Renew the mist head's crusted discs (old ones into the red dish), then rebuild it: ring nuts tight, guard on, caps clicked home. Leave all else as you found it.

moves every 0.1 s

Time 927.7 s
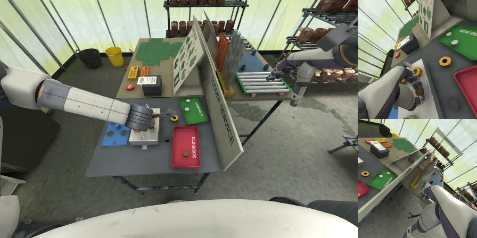C552 R577561325500600500491500600096t515488623i521606624m504606625r487607622l472604602e639548254 L468623335500600500521500402021t515473624i524437625m506437626r490460566l479461560e400537303 E494552

Lt500501500i500504500
L500501500t500501500i500504500
Li500502500
L500499500t501491498i499503499m500504499r500500499l500500499
Lt501485496i498504498m500506498r500500497l501500497
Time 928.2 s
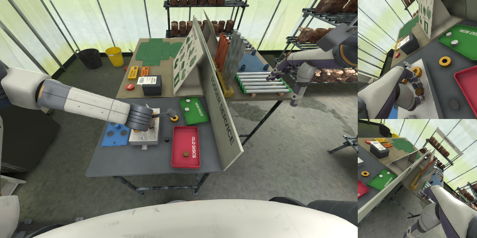C552 R577561325500600500491500600096t515488623i521606624m504606625r487607622l472604602e639548254 L468623335500600500521500402019t515472624i524440625m506437625r490460566l479461560e400537303 E494552

Lt501489497
L500498500t501489497i499505498m500507497r500500497l501499497
Lt501487497i499507498m500508497r500500497l501499497
L500497500t501485496i499508498m499509497r500500497
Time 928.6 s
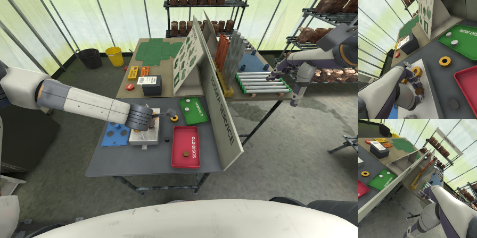C552 R577561325500600500491500600096t515488623i521606624m504606625r487607622l472604602e639548254 L468623335500600500521500402017t515470624i524439625m507436625r490460562l479460556e400537303 E494552

L500497500t501483495i499509497m499510496r500500497l500500498
L500496500t502481494i498510497m499511495r500500497l500500498
L500495500t502480493i498510496m500511495l500500498
L500493500t502479493i498511496m500513495r500499498l500499498
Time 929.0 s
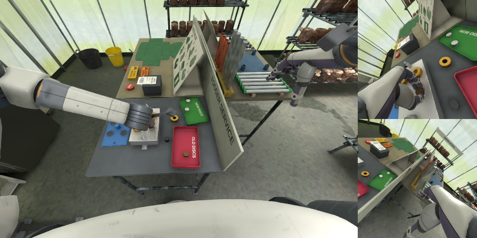C552 R577561325500600500491500600096t515488623i521606624m504606625r487607622l472604602e639548254 L468622335500600500521500402016t515469624i524440625m506437625r491460559l479460553e399536302 E494552

L500493500m500512495
L500495500
Lr499499499l500499499
hold
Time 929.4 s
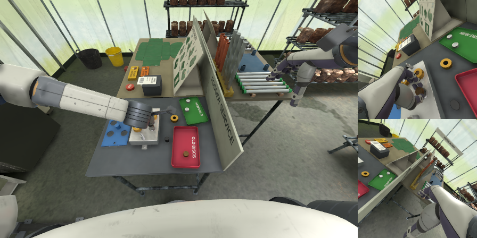C552 R577561325500600500491500600096t515488623i521606624m504606625r487607622l472604602e639548254 L468620335500600500521500402015t515470624i524441625m506438625r491459558l479459552e399535302 E494552

hold
L504495498t502480493i498509497m500511495r500499499
L510490495t501482494i498508497
L526492490m499510496r500498499e523494512
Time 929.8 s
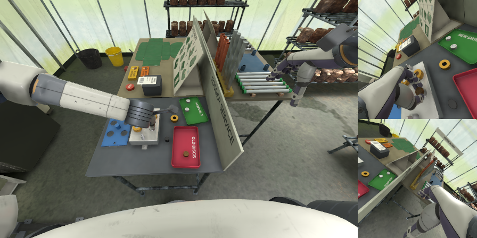C552 R577561325500600500491500600096t515488623i521606624m504606625r487607622l472604602e639548254 L471618334500600500522500402016t515470624i524441625m507438625r490458556l478458551e400534302 E494552

L541499484t501483495i499507498e539499520
L551507480t501484495m499509496e550507524
L553512479e554514523
L552517479e556519520
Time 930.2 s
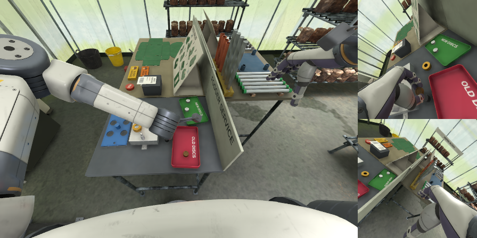C552 R577561325500600500491500600096t515488623i521606624m504606625r487607622l472604602e638548254 L491621326500600500521500402016t515470624i524441625m506438625r490457556l478458551e418536311 E494552

L550520480t501485496e557522515
L544524482t500490497i499504498m500507497e551525510
L536526485e540531506
Re500498498 L522523491i499504499e521531503
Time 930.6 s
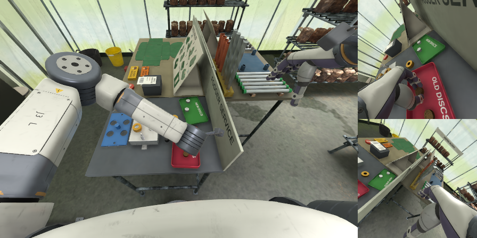C552 R577561325500600500491500600096t515488623i521606624m504606625r487607622l472604602e638548254 L507631319499600500521500402016t515470624i524441625m506438625r490457556l478458551e439546315 E494552

L509516496e505524501
L501508500e499512500
Le497506500
hold
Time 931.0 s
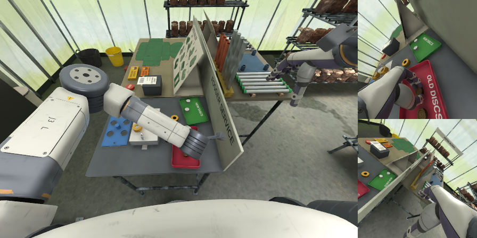C552 R577561325500600500491500600096t515488623i521606624m504606625r487607622l472604602e639548254 L509634319500600500521500402016t515470624i524441625m506438625r490457556l478458551e441553316 E494552

hold
hold
L500500500t500494499i499502499m500503499
Lt500499500i500501500m500501500
Lt500502500i500498500m500498500
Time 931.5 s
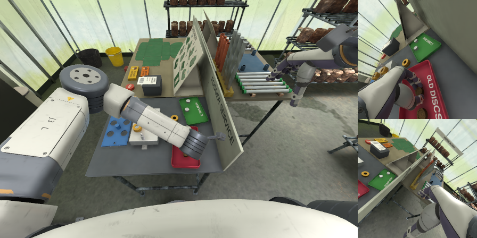C552 R577561325500600500491500600096t515488623i521606624m504606625r487607622l472604602e639548254 L509634319500600500521500402017t515471624i524440625m506438625r490457556l478458551e441554316 E494552

Lt500504500i500496500m500496500
L500498500t500508500i500488500m500491500r500501502l500501501
L500496500i500489500m500492500r500500504l501503503
L500489502t500503500r500501504l500502505
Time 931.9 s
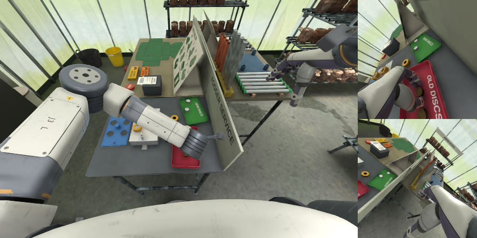C552 R577561325500600500491500600096t515488623i521606624m504606625r487607622l472604602e639548254 L509633318500600500521500402030t515477624i524433625m506431625r490457557l478459552e441553316 E494552

L500482505500501500500r500503504l500501503
L501473518500502500500r500503504l500500502e492480499
L502469532500503500500m501500500r500501504l501500502e487475499
L503471546500504500500r500500504e487478498
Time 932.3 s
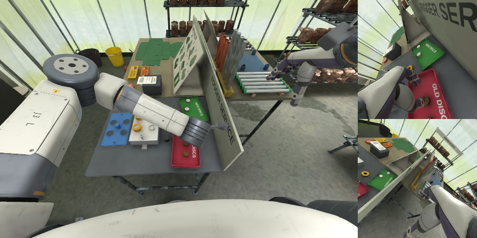C552 R577561325500600500491500600096t515488623i521606624m504606625r487607622l472604602e639547254 L509625323500600500520500402036t515478624i524428625m506428625r490460562l478461556e437546315 E494552

L503479552500504499500r500500502e490485498
L503489555500504500500r500500502l500500502e495495499
L504494557500505500500e499500500
L503502557500505500500l500500502e504507501
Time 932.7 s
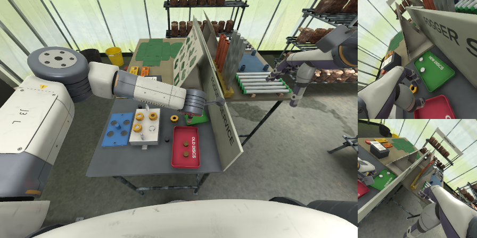C552 R577561325500600500491500600096t515488623i521606624m504606625r487607622l472604602e639548254 L511618347499600499513499401036t515478624i524428625m507428625r490460566l479461558e435543315 E494552

L503509556501505499500e506510501
L503519552501505499500
L503526544501504500500
L502528528501503500500
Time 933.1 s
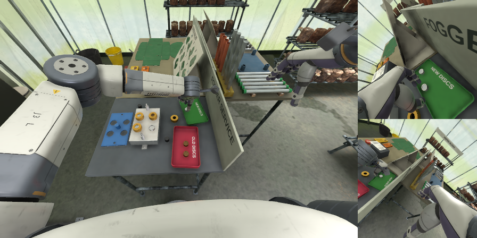C552 R577561325500600500491500600096t515488623i521606624m504606625r487607622l472604602e639548254 L512623368500600499506499400036t515478624i524428625m507428625r490460566l479461559e439549315 E494552

L501524514501502500500
L501514503
hold
hold
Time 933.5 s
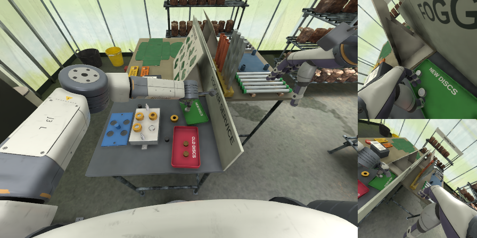C552 R577561325500600500491500600096t515488623i521606624m504606625r487607622l472604602e639548254 L512629372500600500504500400036t515478624i524428625m507428625r490460566l479461559e441553316 E494552

hold
hold
L499504500t500495500i500505500m500505500
L499508500
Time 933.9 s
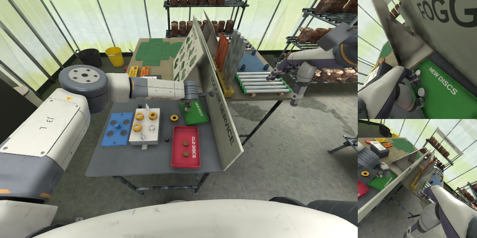C552 R577561325500600500491500600096t515488623i521606624m504606625r487607622l472604602e638548254 L512630372500600500504500400031t515476624i524430625m507430625r490460566l479461559e441554316 E494552

L499510500t500495500i500505500m500505500
L500509500t500495500i500505500m500505500e503502500
L500506500t500496500i500505500m500505500
L501503500t500496500i500505500m500505500
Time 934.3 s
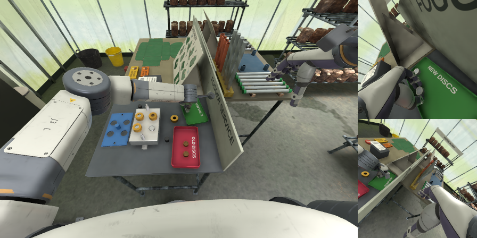C552 R577561325500600500491500600096t515488623i521606624m504606625r487607622l472604602e639548254 L512634372500600500505500400020t515471625i524436625m507436625r490460566l479461559e441555315 E494552

Lt500501500i500505500m499500500
Li500505500
Lt500496499i499501500m500502499
Lt501488497i499502498m500505498r500500498l500500499
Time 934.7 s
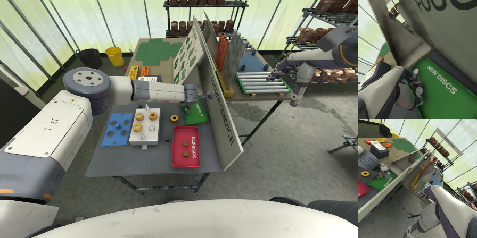C552 R577561325500600500491500600096t515488623i521606624m504606625r487607622l472604602e639548254 L512634372500600500504500400020t515473625i524439626m506436625r490460566l479461559e442555315 E494552

Lt502487497m500505498r500500497l501500497
L499499500t501491498i499503499m500504499
L498493499t501491498i499505499m500505498r500500497l501499497
L495486496t501489497i499506499m500506498r500500497l501500498
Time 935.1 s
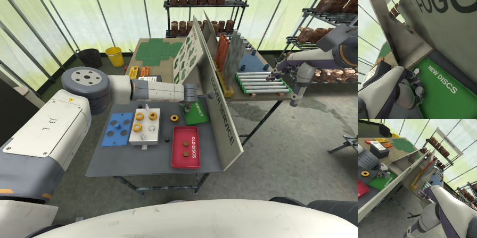C552 R577561325500600500491500600096t515488623i521606624m504606625r487607622l472604602e638548254 L512632372500600500504500400017t515470624i524438625m506437625r490460562l479460556e441555315 E494552

L485479487500499500500l500500498
L473476478500497500500r500500497l500500498
L463476470500496500500t501488497m500507498l500500498e458476494
L459479465500495500500t501487496i499506498r500499497l500499498e456477491
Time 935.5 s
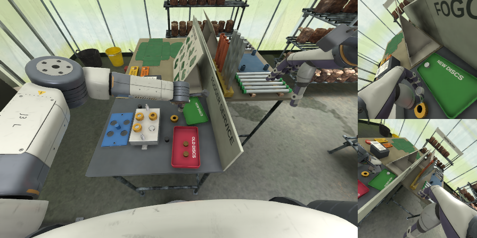C552 R577561325500600500491500600096t515488623i521606624m504606625r487607622l472604602e639548254 L500623362500600501508501400017t515470624i524439625m506437625r490460559l479460553e429548314 E494552

L457483464499495500500t501485496i499507498m499508497l500499498e455482488
L457487463499495500500t501484495r500499498e458485486
L456490463499494500500l500499499e459488484
L456493463499494500500r499499499l500499499e458490481
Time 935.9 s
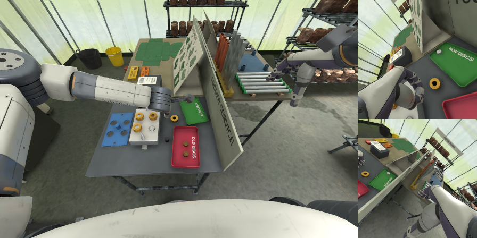C552 R577561325500600500491500600096t515488623i521606624m504606625r487607622l472604602e639548254 L483618347501600500516500401016t515469624i524439625m506437625r490459557l478459552e411541309 E494552

L456499463499495500500e461495480
L460504466499496501500e463499480
L471510476t502485496r500499499e475503486
L485513487
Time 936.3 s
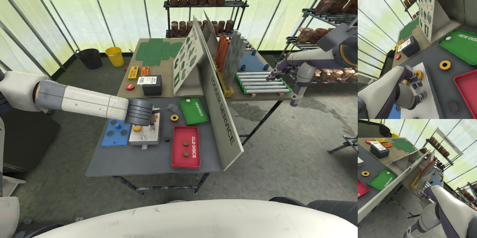C552 R577561325500600500491500600096t515488623i521606624m504606625r487607622l472604602e639548254 L469619336500600500521500402016t515469624i524439625m506437625r490458556l478458551e397540302 E494552

L495509495500499500500t501488497i499506498r500499499
L499504498t501490497i499505498m500506497
hold
hold
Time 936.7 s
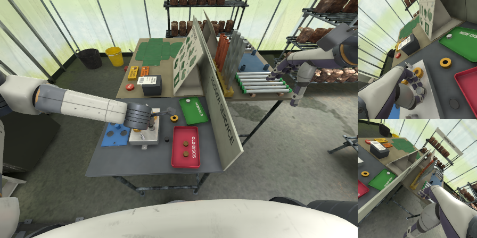C552 R577561325500600500491500600096t515488623i521606624m504606625r487607622l472604602e638548254 L468621335500600500522500402017t515470624i524439625m506438625r490457556l478458551e396542301 E494552

Li499504499
L500501501
L500503501
L500504501500505500500
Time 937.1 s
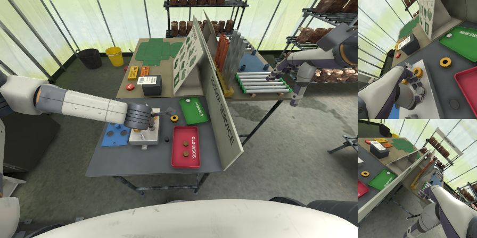C552 R577561325500600500491500600096t515488623i521606624m504606625r487607622l472604602e638548254 L468622335500600500521500402017t515470624i524439625m506437625r490457556l478458551e396542301 E494552

L500504500500512500500
L500503500500518500500
L500502500500520500500e488496490
L500502500500521500500
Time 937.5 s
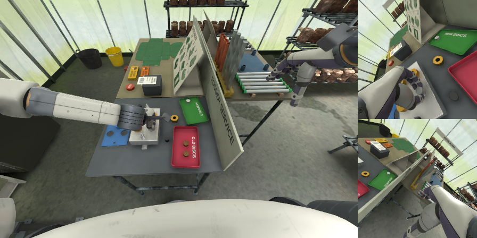C552 R577561325500600500491500600096t515488623i521606624m504606625r487607622l472604602e639548254 L468623335500600500496500400017t515470624i524439625m506438625r490457556l478458551e392542298 E494552

L500501500500521500500
L500501500500517500500
hold
hold
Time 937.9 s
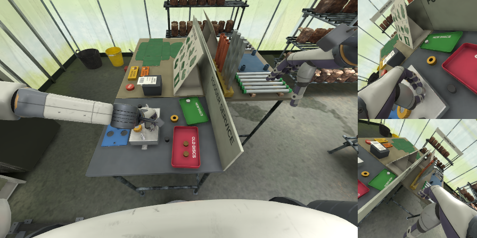C552 R577561325500600500491500600096t515488623i521606624m504606625r487607622l472604602e639548254 L468623335500600500478500403017t515470624i524439625m506438624r490457556l478458551e388541295 E494552

Lt500488497m500505499
hold
Lt500490498m500504499
Lt500497499i500501499m500501499
L500502501t500501500i500499500m500499500
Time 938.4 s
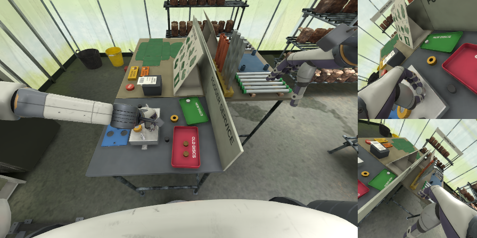C552 R577561325500600500491500600096t515488623i521606624m504606625r487607622l472604602e639548254 L468623335500600500478500402017t514471625i524439625m506438625r490457556l478458551e388541295 E494552

Lt500503500i500496500m500497500
L500500500t500504500i500494501m500494501
L500499500t501516500i500483501m500480501r500500503l500501504
L500496500i500484500m500484500r500501504l500501503
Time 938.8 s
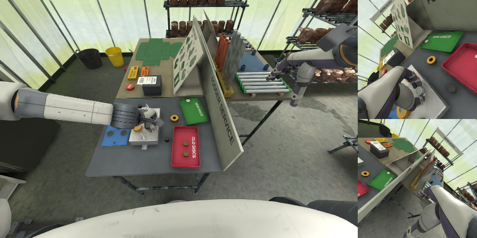C552 R577561325500600500491500600096t515488623i521606624m504606625r487607622l472604602e639548254 L468623335500600500478500402032t515477625i524431626m506430625r490457557l478459552e388541295 E494552

L502489501t500510500r500502507l501502506e502490500
L506484504500498500500m501496500r500501504l500501503e506487503
L518484515500492500500r500499503l500500503e521489515
L530489526500486500500m500500501r500500502l500500502e538495527
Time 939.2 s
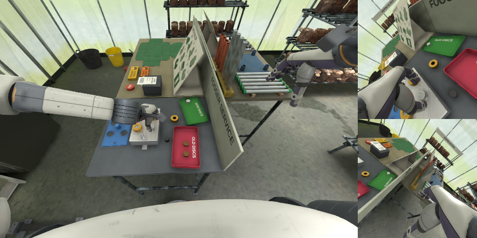C552 R577561325500600500491500600096t515488623i521606624m504606625r487607622l472604602e639548254 L470619336500600500480500402053t515487625i524420625m506419625r490459562l478460557e391537297 E494552

L540499533500482500500r500500502e551502534
L543510535500480500500e558512534
L540520533500479500500r500500502l501500501e558520529
L535525529500480500500r500501501e555524523
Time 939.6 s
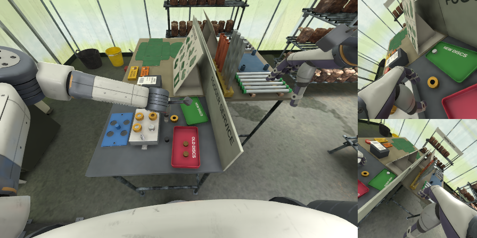C552 R577561325500600500491500600096t515488623i521606624m504606625r487607622l472604602e638548254 L487621351500600500509500400053t515487625i524420625m506419626r490459565l478461559e413541310 E494552

L524525520501485500500r500501501e543521515
L514521511501490500500e526518508
L504512504501495500500e511510503
hold
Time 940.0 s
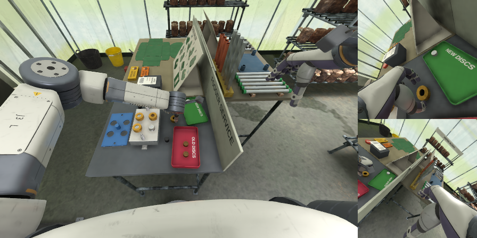C552 R577561325500600500491500600096t515488623i521606624m504606625r487607622l472604602e638548254 L494630356500600500525500403053t515487625i524420625m506419626r490460566l479461559e426548314 E494552

hold
L500500499
hold
L501503500t500495500i500505500m500505500
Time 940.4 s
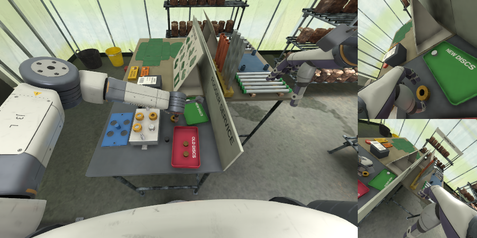C552 R577561325500600500491500600096t515488623i521606624m504606625r487607622l472604602e638548254 L494629356500600500525500403053t515487625i524420625m506419626r490460566l479461559e426548314 E494552

L501507499
L501511499t500495500i500505500m500506500
L501512499t500495500i500505500m501506500
L500509500t500496500i500505500m501506500
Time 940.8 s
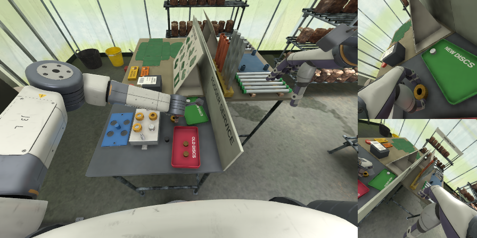C552 R577561325500600500491500600096t515488623i521606624m504606625r487607622l472604602e639548254 L495633356500600500525500403041t515482625i524426625m506426626r490460566l479461559e427550314 E494552

L500505500t500495500i500505500m500506500
Lt500500499i500505500m500500499
Li500502500
Lt501491498i499503499m500506498
